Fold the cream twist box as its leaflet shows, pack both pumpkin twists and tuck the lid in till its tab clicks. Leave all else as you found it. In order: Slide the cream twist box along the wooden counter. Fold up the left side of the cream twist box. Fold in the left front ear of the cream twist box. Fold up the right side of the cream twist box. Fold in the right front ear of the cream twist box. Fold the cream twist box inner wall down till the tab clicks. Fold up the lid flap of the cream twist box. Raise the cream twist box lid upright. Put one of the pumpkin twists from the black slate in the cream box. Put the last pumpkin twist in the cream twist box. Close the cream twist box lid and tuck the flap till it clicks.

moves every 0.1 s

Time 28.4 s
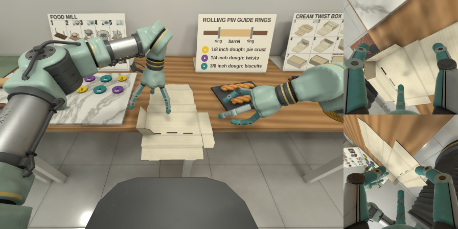C547 R547589333436571529496535406073t500455647i538522647m462523646e630578267 L479599356482598489498511599142t500582647i571459647m429459646e432542317 E500546

R498502498 L499519497
R492511499e489514511 L499528497501501500500
R485522500 L499529497
R480531500 L499526497
R478535500500501500500 L499520497
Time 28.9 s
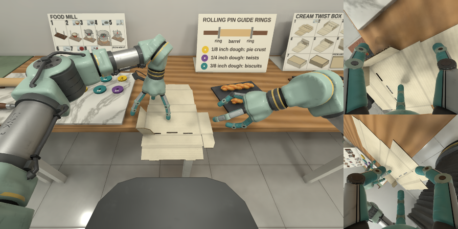C547 R543595333435571529496535406073t500455647i538522647m462523646e628582268 L479608356482598490499510599142t500582647i571459647m429459646e432548317 E500546

R480537499 L499517498
R482538499 L499514497
R481535499 L499510497
R479530499
R475521500
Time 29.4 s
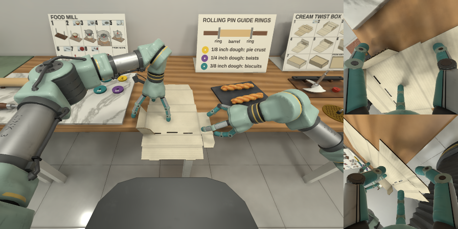C547 R536609334436570530495535407073t500455647i538522647m462523646e624591269 L479611357484598490499510600142t500583647i571459647m429459646e431550318 E500546

R475510500 Lt500499500
R480496499 Lm499501501
R488484499
R492477499 Lt500499500
R492475501
